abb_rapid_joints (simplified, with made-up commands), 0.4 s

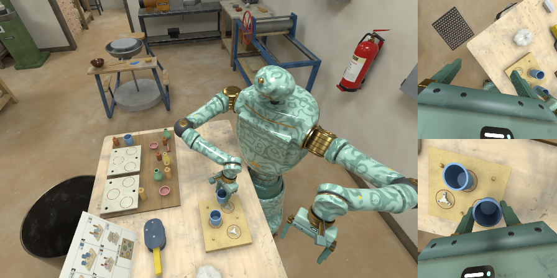R joints 96 12 -102 111 100 -103 144, 422 -7 871, 25 -6 -97, -17 -98 1, 55. L joints 137 74 -108 115 125 -105 79, 481 376 1085, 35 3 -94, 10 -100 0, 110. Torso joints 277. Base. Camera 844 344 1828, -49 -50 -72, -69 72 -3
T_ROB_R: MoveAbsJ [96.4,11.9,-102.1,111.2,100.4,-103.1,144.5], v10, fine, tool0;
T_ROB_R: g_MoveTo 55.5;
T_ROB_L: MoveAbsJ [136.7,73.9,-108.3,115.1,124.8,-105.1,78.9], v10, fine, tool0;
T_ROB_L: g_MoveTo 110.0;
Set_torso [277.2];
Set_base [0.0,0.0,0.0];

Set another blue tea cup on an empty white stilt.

T_ROB_R: MoveAbsJ [94.6,6.5,-101.7,107.6,100.3,-103.7,146.0], v100, fine, tool0;
T_ROB_R: g_MoveTo 49.4;
T_ROB_L: MoveAbsJ [136.4,74.0,-108.4,115.1,124.5,-104.8,78.7], v10, fine, tool0;
Set_torso [278.8];
Set_base [0.1,0.1,0.0];
